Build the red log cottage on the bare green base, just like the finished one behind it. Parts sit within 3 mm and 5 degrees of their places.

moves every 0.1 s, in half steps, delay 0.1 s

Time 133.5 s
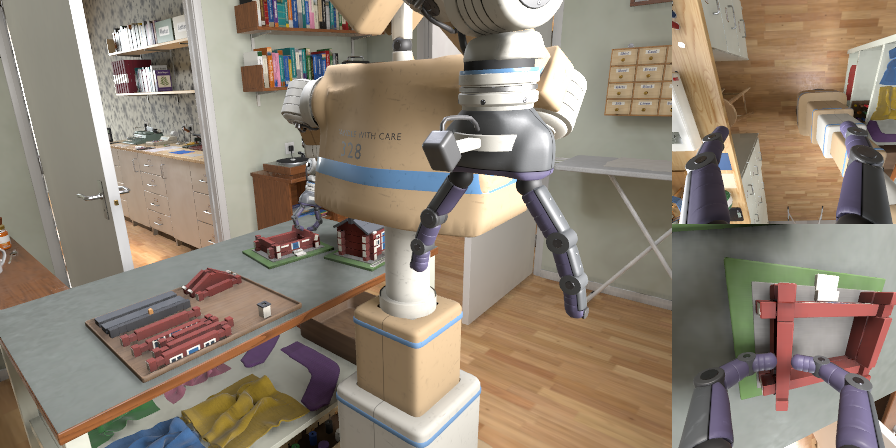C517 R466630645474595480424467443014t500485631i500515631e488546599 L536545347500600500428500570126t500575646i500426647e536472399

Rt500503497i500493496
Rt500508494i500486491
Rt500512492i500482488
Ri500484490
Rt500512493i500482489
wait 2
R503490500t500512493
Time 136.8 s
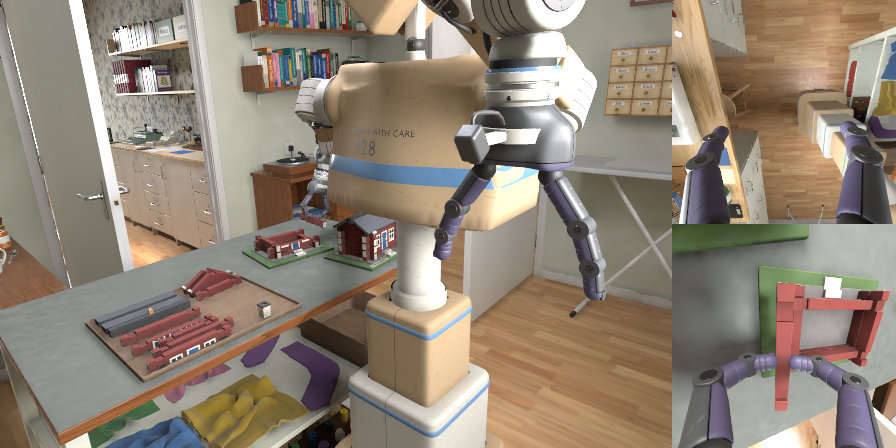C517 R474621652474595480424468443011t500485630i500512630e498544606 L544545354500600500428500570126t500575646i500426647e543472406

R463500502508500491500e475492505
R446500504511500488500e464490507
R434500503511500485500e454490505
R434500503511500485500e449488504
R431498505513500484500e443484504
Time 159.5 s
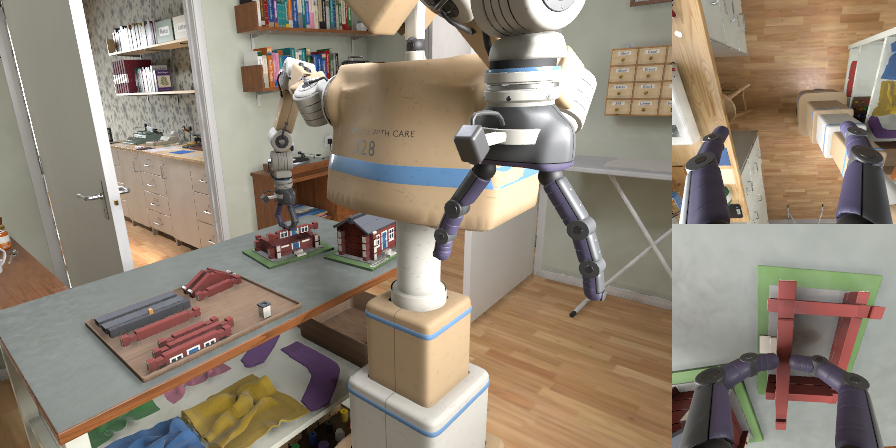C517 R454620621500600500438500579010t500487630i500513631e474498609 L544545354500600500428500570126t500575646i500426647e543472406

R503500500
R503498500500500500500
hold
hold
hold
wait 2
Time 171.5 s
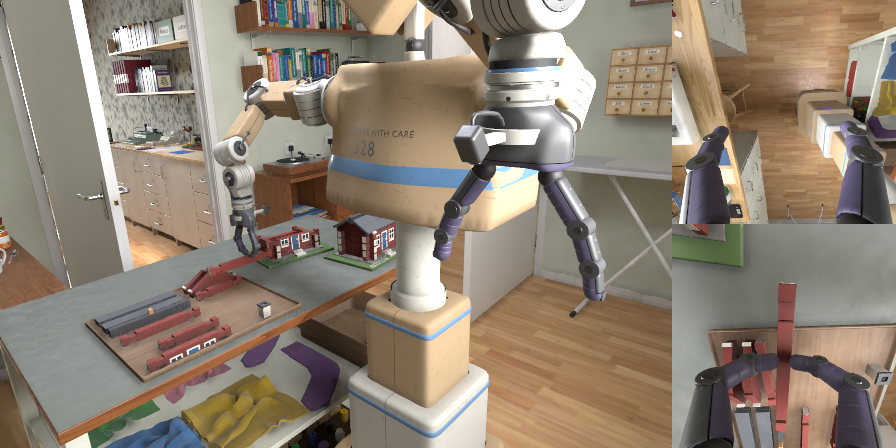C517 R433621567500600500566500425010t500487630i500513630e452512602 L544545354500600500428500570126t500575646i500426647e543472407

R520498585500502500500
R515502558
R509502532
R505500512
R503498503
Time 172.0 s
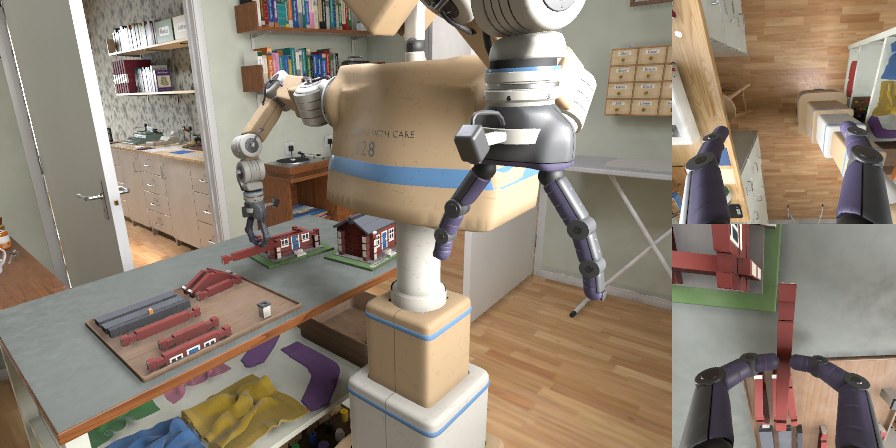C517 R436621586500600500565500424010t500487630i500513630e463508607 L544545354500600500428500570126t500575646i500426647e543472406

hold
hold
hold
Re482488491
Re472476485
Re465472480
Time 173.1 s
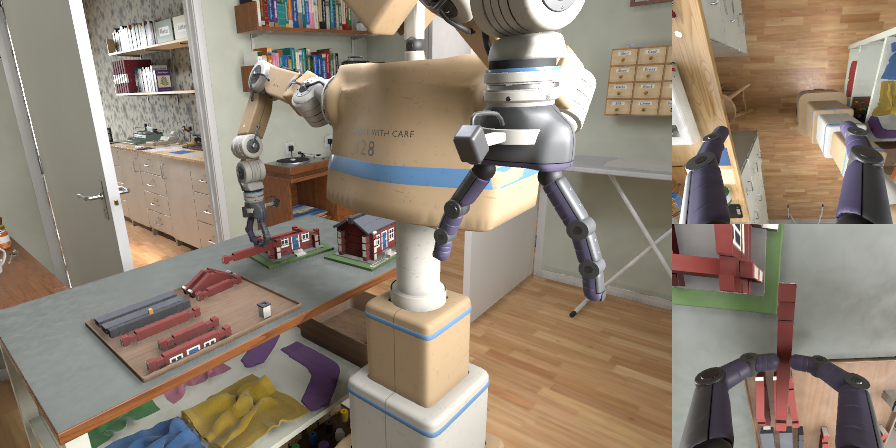C517 R436621586500600500565500424010t500487630i500513630e454500601 L543545353500600500428500570126t500575646i500426647e543472406

Re468486475
Re472488476
Re478492480
hold
hold
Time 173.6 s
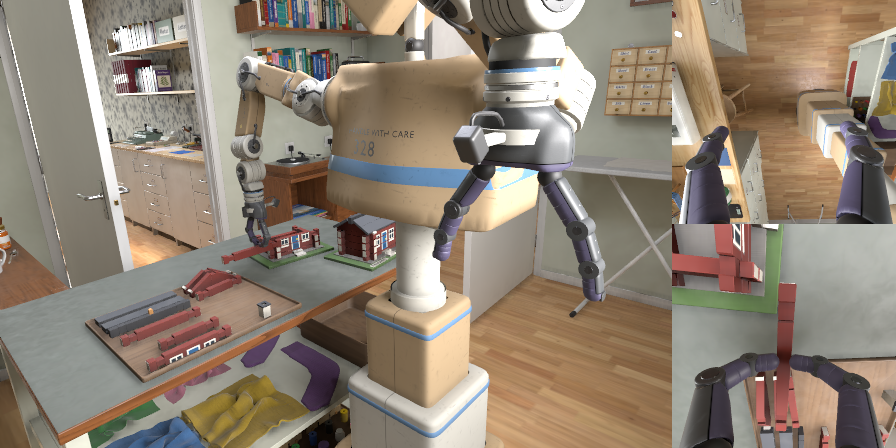C517 R436621586500600500565500424010t500487630i500513630e447496596 L543545353500600500428500570126t500575646i500426647e543472406

hold
R503492510
R507488523500502500500
R511478548
R518472574
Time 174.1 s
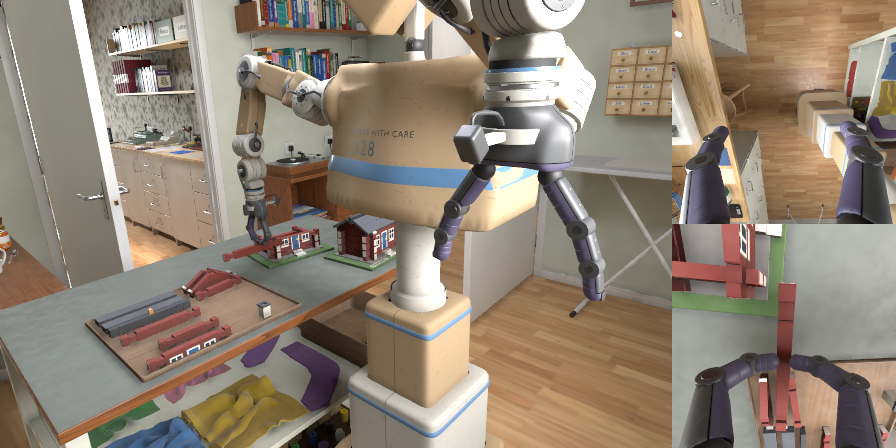C517 R437620589500600500564500423010t500487630i500513630e447495595 L543545353500600500428500570126t500575646i500426647e543472407

R521474590500502500500
R523480598
R522490601501502502500
R524496606501504502500
R524502603
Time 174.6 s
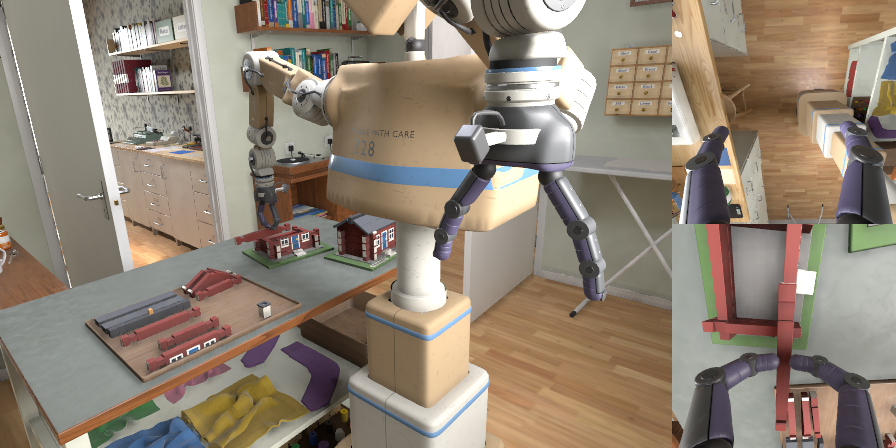C517 R442616614500600500563500422010t500487630i500513630e451491597 L544545354500600500428500570126t500575646i500426647e543472406

R524504600500502500500
R516502572
R513500547
R510500531501502502500
R500498534504500502500e531508521
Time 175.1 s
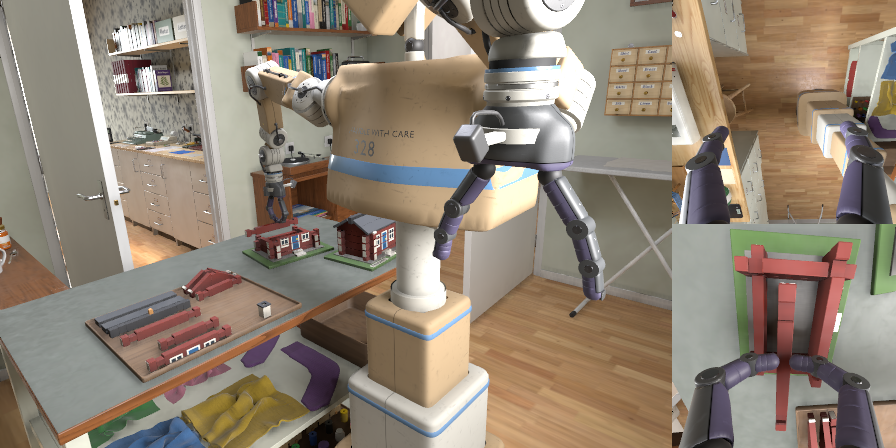C517 R446617633500600500562500421010t500487630i500513630e451499600 L544545354500600500428500570126t500575646i500426647e543472406

R501498536504500502500e580500542
R513500528500502500500e585512546
R519504523e554522527
R512508537e538540520
R510514549e541560521
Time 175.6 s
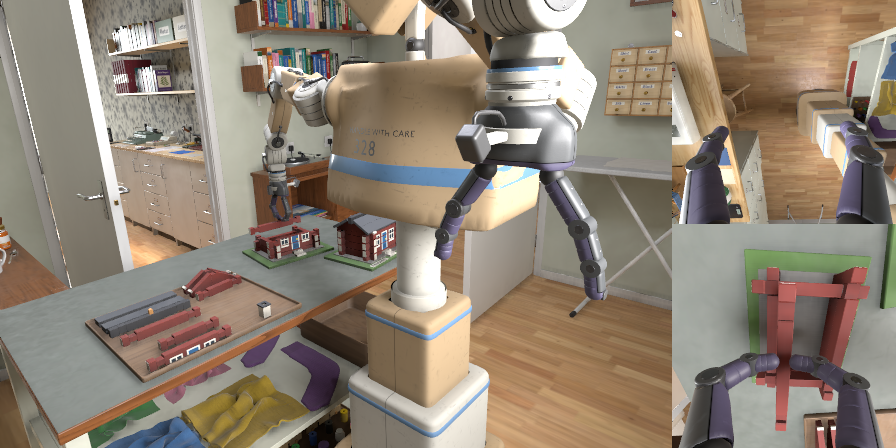C517 R447618641500600500561500421010t500487630i500513630e466502608 L544545354500600500428500570126t500575646i500426647e543472406

R510516536500502500500e530558514
R509514516e512536505
Re505518503
hold
hold
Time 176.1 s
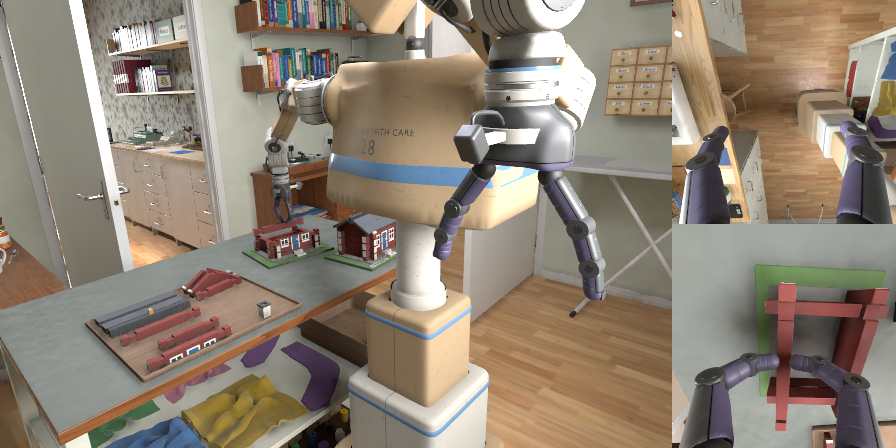C517 R449622648500600500560500420010t500487630i500513630e473513611 L544545354500600500428500570126t500575646i500426647e543472406

hold
hold
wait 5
R504500499
R504506499
R503512500
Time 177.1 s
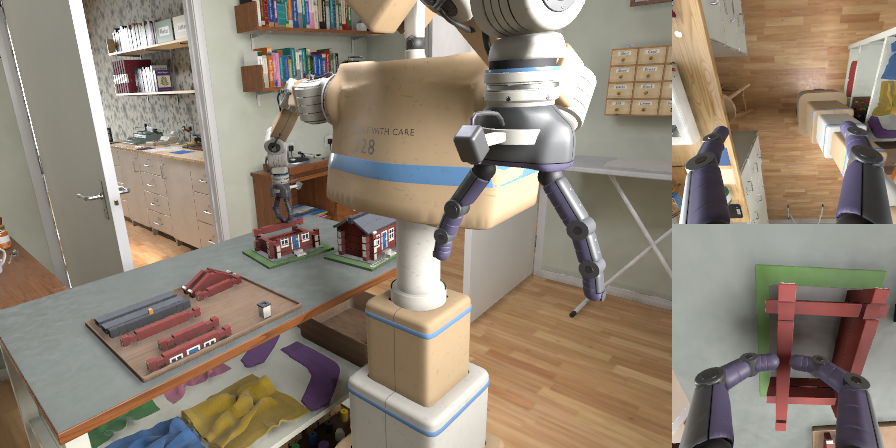C517 R448622647500600500561500420010t500487630i500513630e473513611 L544545353500600500428500570126t500575646i500426647e543472406

R503516500
R504514499
R504508499
hold
hold
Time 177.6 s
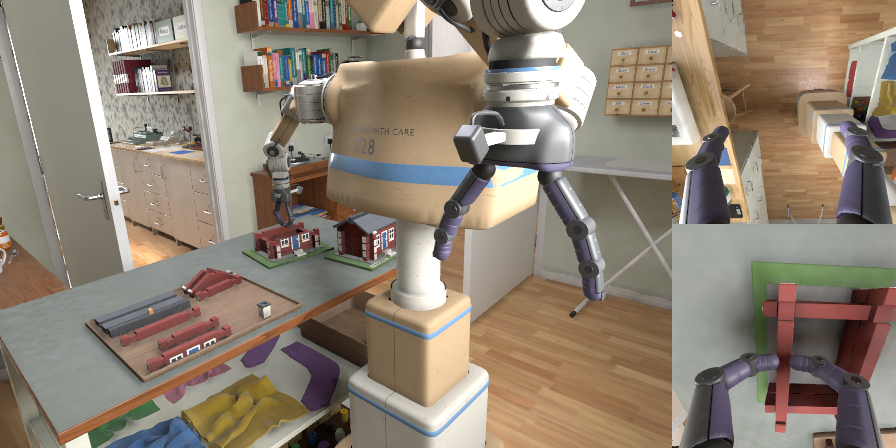C517 R449626647500600500560500420010t500487630i500513630e474518611 L544545354500600500428500570126t500575646i500426647e543472406

hold
R503500500t500505497i500493497
R503502500t500501500i500499500
Rt500498500i500502500
Rt500496500i500503500
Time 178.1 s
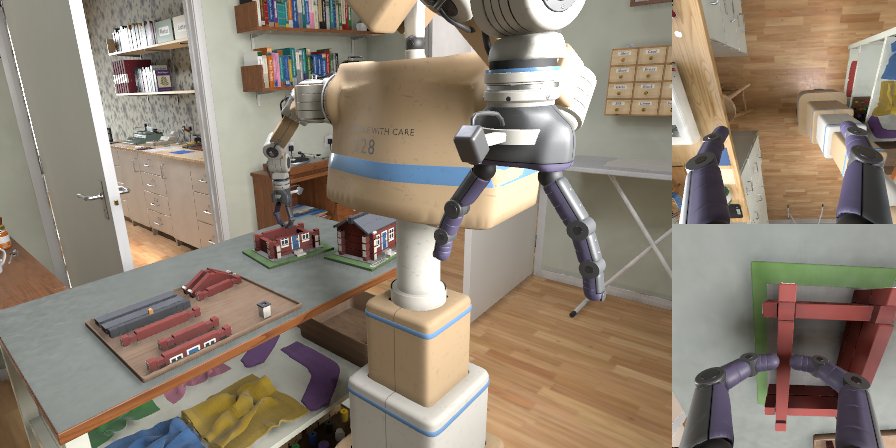C517 R449627647500600500560500420010t500487630i500513631e474520611 L544545353500600500428500570126t500575646i500426647e543472406

hold
R502498499498500501500
hold
hold
hold
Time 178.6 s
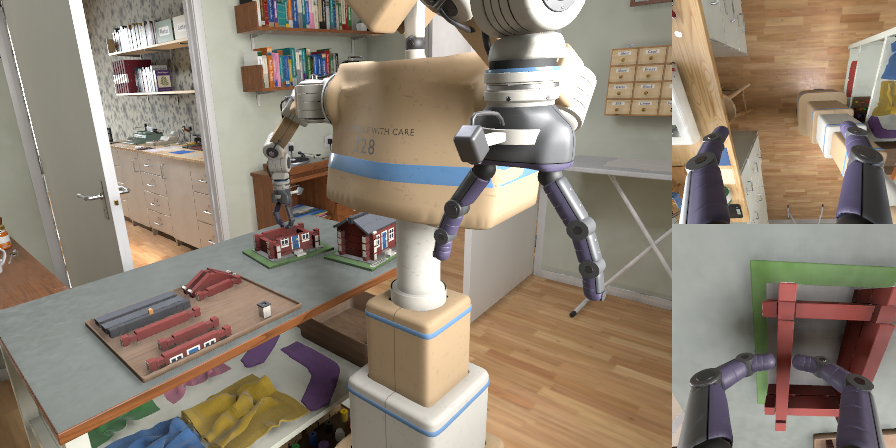C517 R449627647500600500560500420017t500483630i500516631e474520611 L544545354500600500428500570126t500575646i500426647e543472406

R504490499t500498500i500502500
R502482493e509492505
R498476476i500502500e519482507
R493474454e524472506
R484482428500498500500e521474506
R477492404e515480503
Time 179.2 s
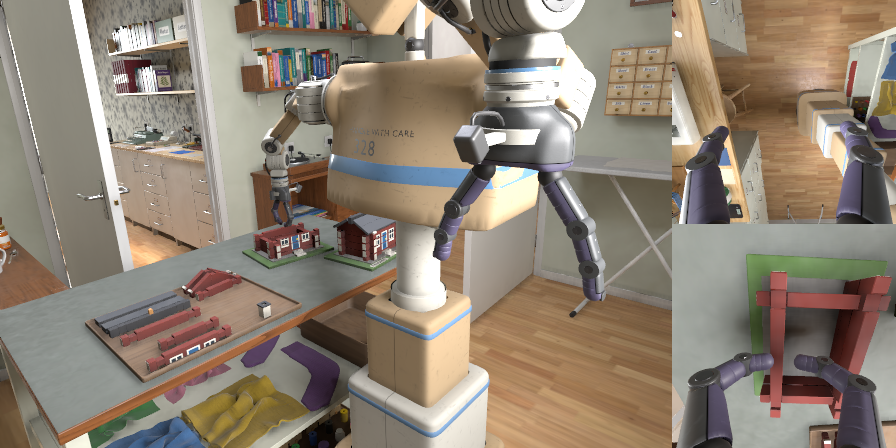C517 R448623643500600500560500420021t500481630i500518631e478516612 L544545354500600500428500570126t500575646i500426647e543472406

R474500391500496500500e503484500
R477500392e490490498
R475502390497496500500e485502497
R475502390e479510497
R474504388e466514494
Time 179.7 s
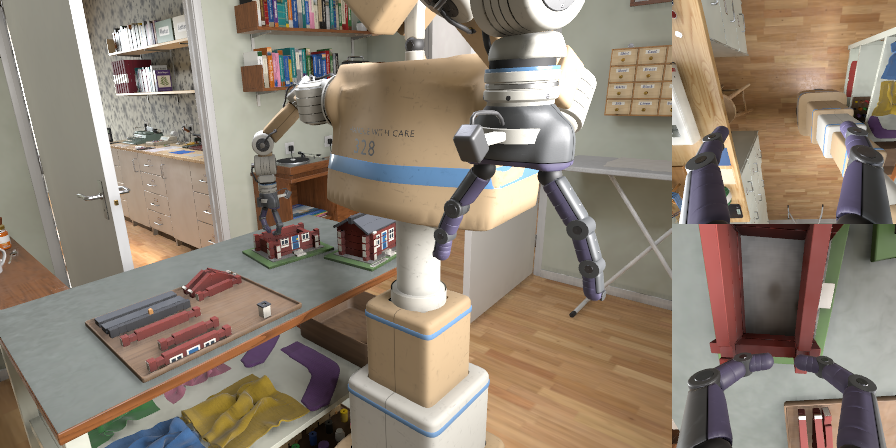C517 R441623616500600500563501422021t500481630i500519631e479512612 L543545353500600500428500570126t500575646i500426647e543472406

R475504393500498500500e458518491
R475506393500496500500
R477508392499496498500
R477506392499496498500
R475506393
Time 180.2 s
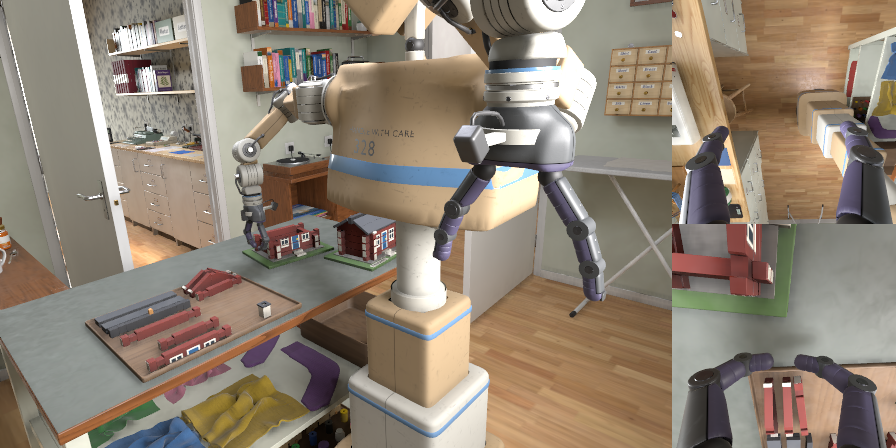C517 R433625587500600500565500424021t500481630i500519631e466517609 L544545353500600500428500570126t500575646i500426647e543472406

R474506394498498501500
R474506394498498501500e395492434
R475504393500496500500e393492420
R480508392
R475508390499498498500
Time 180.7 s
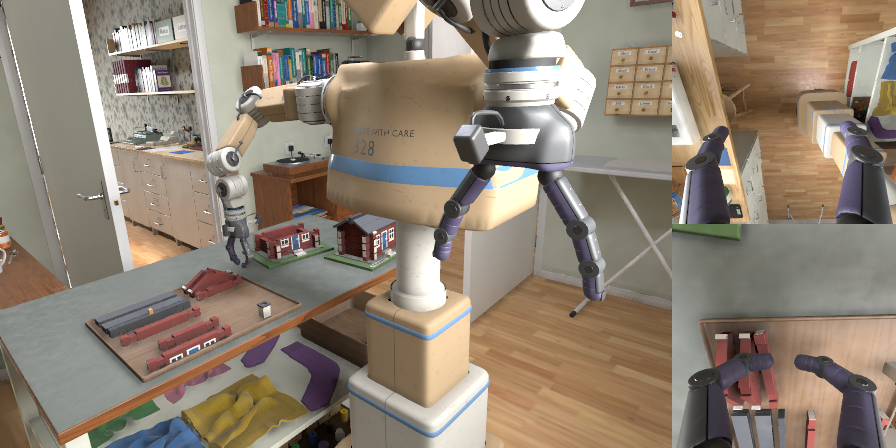C517 R426627559500600501567501425021t500481630i500519631e441518594 L543545353500600500428500570126t500575646i500426647e543472407

R475506393497496500500
R476504394498496501500
R477506392
R477506392500498500500
R475506393500496500500
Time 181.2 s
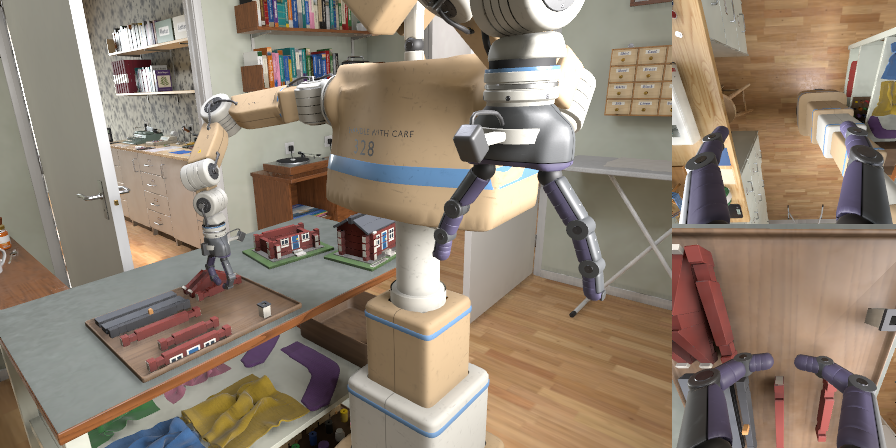C517 R419630530500600500568500427021t500481630i500519631e424521569 L543545353500600500428500570126t500575646i500426647e543472407

R474506391
R475506393498496501500
R478508406
R483510420
R490510451
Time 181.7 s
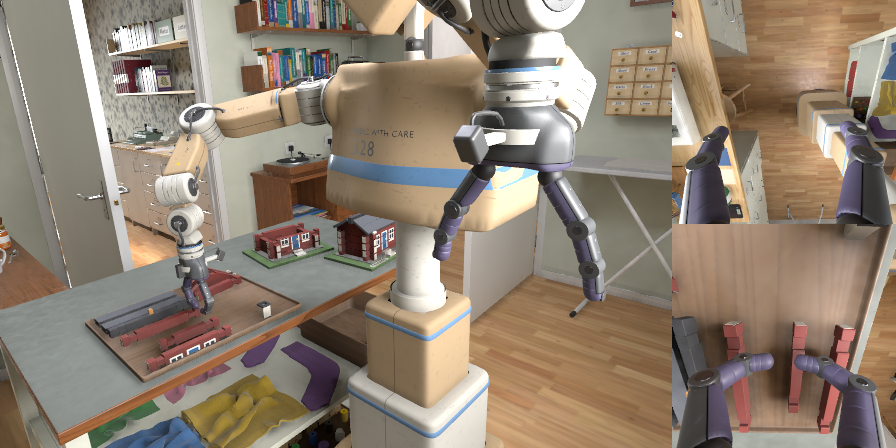C517 R412633503500600500571500429021t500481630i500519631e419526543 L543545353500600500428500570126t500575646i500426647e543472407

R496508477
hold
R502498499500498500500
hold
hold
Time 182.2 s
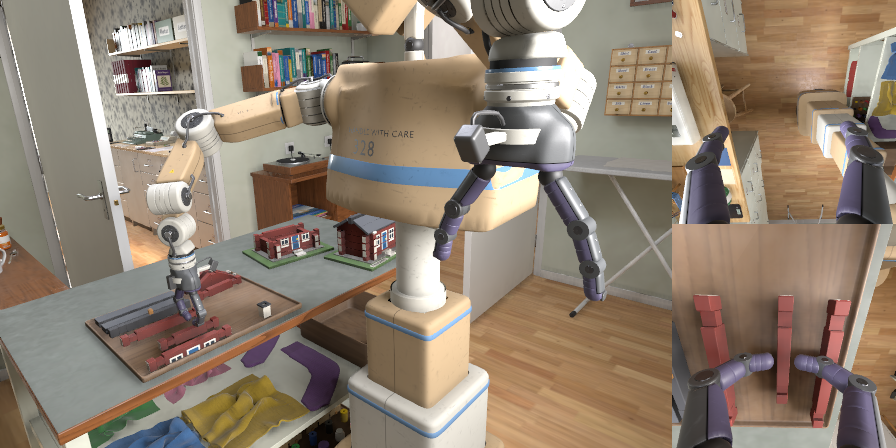C517 R410635496500600500571500429021t500481630i500519631e419528535 L544545353500600500428500570126t500575646i500426647e543472407

hold
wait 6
R504500502
R504506502
R501514502500500503500
R501520502
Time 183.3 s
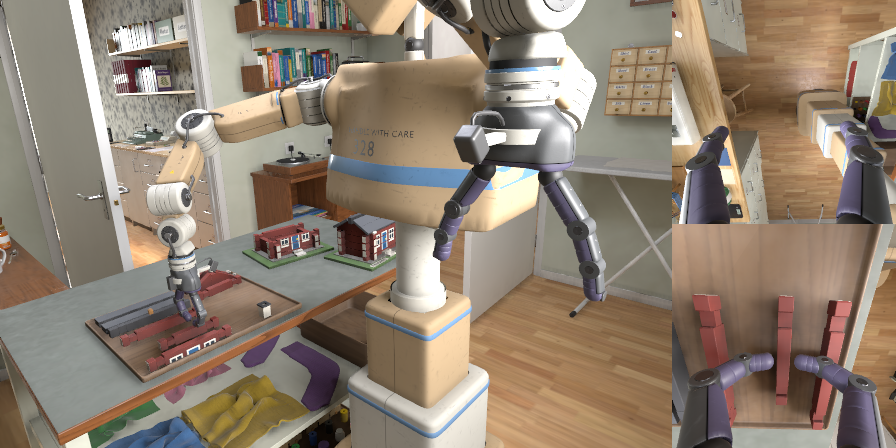C517 R410636496500600500571500430021t500481630i500519631e419529535 L544545353500600500428500570126t500575646i500426647e543472407

R503516500
R503508500
hold
hold
hold
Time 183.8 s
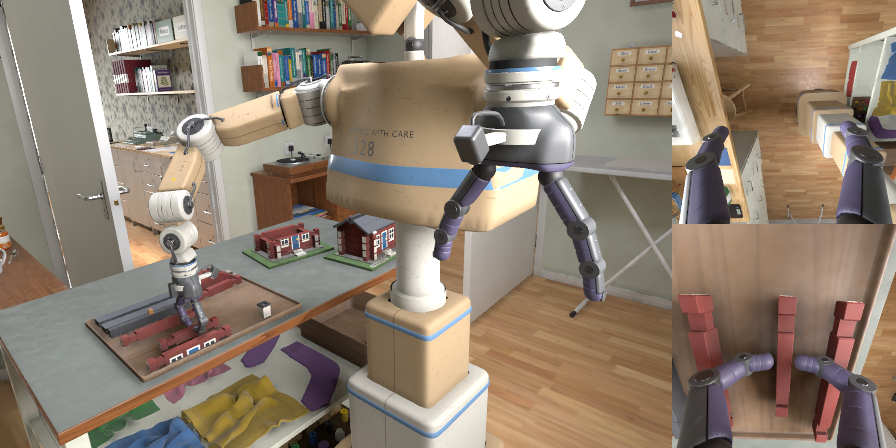C517 R410640496499600500571500430021t500481630i500519631e420531534 L543545353500600500428500570126t500575646i500426647e543472407

Rt500506500i500495500
hold
R503498500i500495500
Rt500499499i500499499
Rt500503497i500492495
Rt500508495i500485491
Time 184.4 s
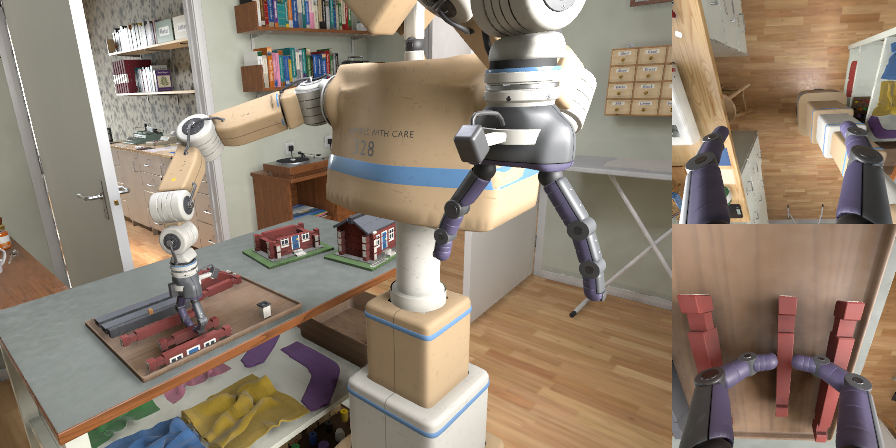C517 R410640496499600500571500430014t500485630i500515631e420531534 L544545353500600500428500570126t500575646i500426647e543472407

Rt500512493i500481488
Ri500483490
Ri500482490
hold
hold
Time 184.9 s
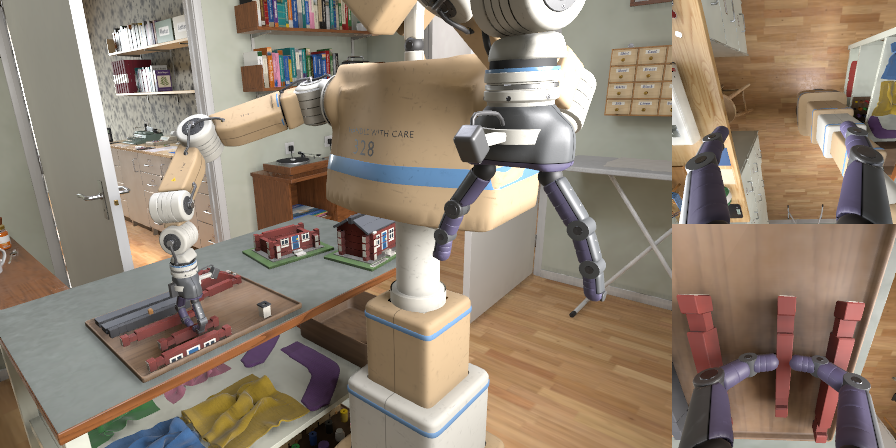C517 R410640496499600500571500430011t500486629i500513630e420531534 L544545353500600500428500570126t500575646i500426647e543472407

Ri500482489
hold
R503492500
R504484502
R505472512500504500500
R508462528500512500500
R513458552500522500500
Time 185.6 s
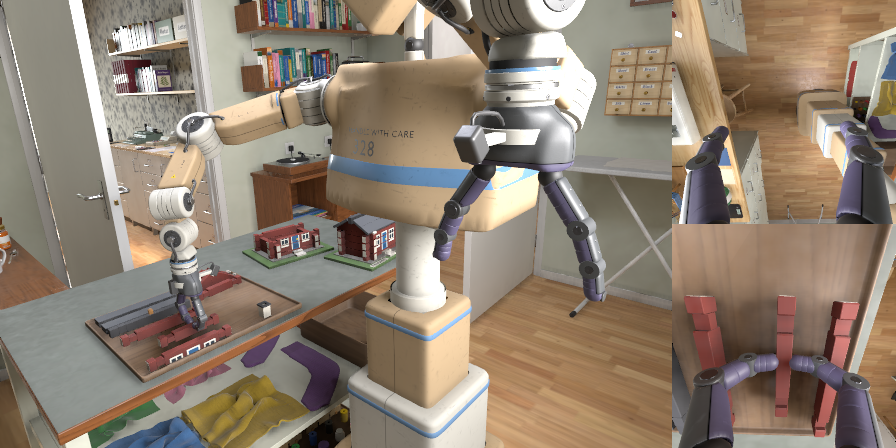C517 R411637496499600500570500429011t500486629i500513630e419530536 L543545353500600500428500570126t500575646i500426647e543472407

R521462581500532500500
R526468599500538500500e506474594
R526472609502542499500
R526472609500542497500
R526472609500542500500
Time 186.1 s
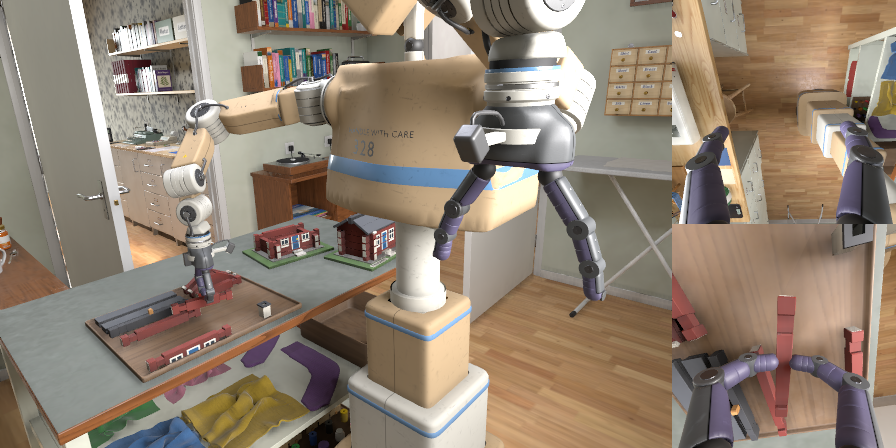C517 R415629517499600500547501412011t500486629i500513630e420523558 L544545354500600500428500570126t500575646i500426647e543472407

R526474609500542500500
R526476609502542499500
R527476610502544499500
R527480610500544500500
R526484612500544500500
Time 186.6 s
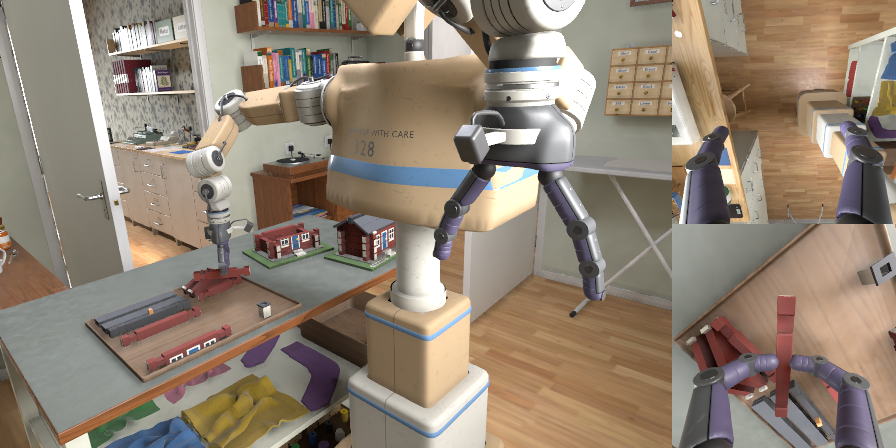C517 R421623545499600500511500401011t500486629i500513630e434518586 L544545354500600500428500570126t500575646i500426647e543472407

R526486609500542500500
R526488609500542500500e581484562
R527488610500544500500e585488554
R526488609500542500500e580488542
R526488612502544499500e572482533
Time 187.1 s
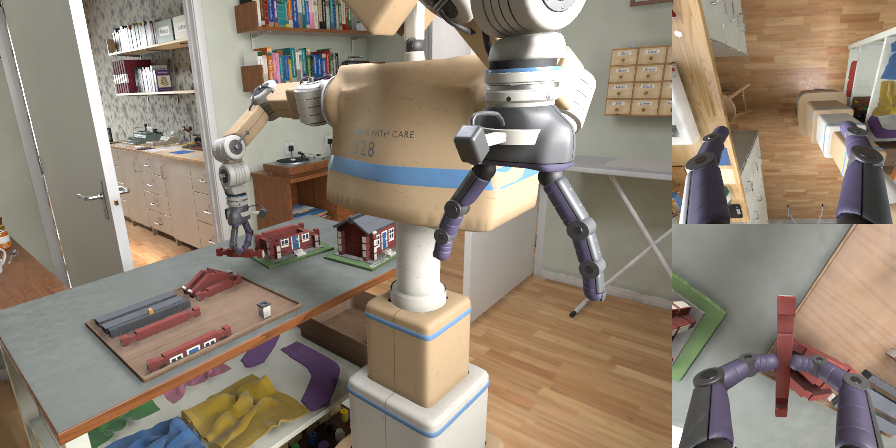C517 R428620574499600500471500404011t500486629i500513630e456513604 L544545354500600500428500570126t500575646i500426647e543472406

R526488612502544499500e566484526
R526488612502544499500e558488519
R526488612501544502500
R526490606501542502500
R525496594500536500500
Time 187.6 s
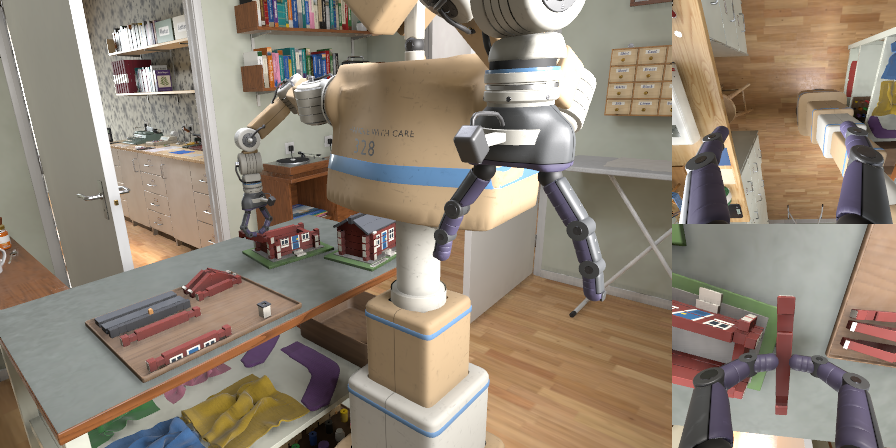C517 R434618604500600500436500423011t500486629i500513630e473510611 L544545354500600500428500570126t500575646i500426647e543472406

R519506575500528500500
R513512549501520502500
R507514523
R502508506
R502502499502500499500
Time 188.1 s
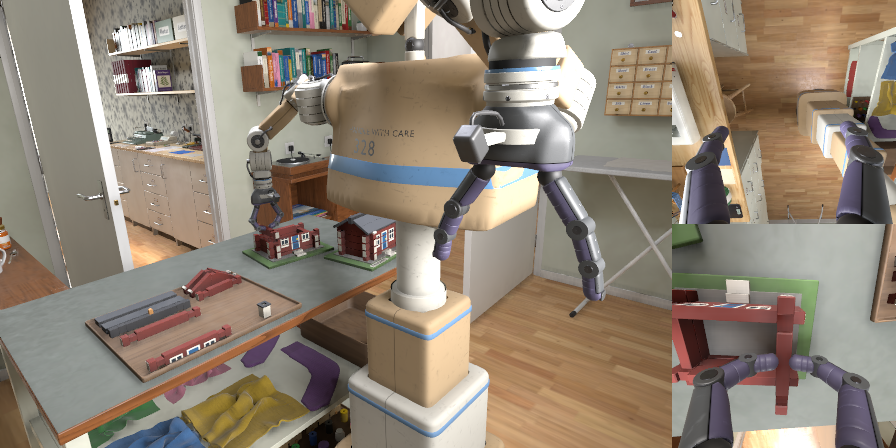C517 R438620621500600500420500440011t500486629i500513630e477511612 L543545354500600500428500570126t500575646i500426647e543472406

hold
hold
hold
hold
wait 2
R503500500500500503500
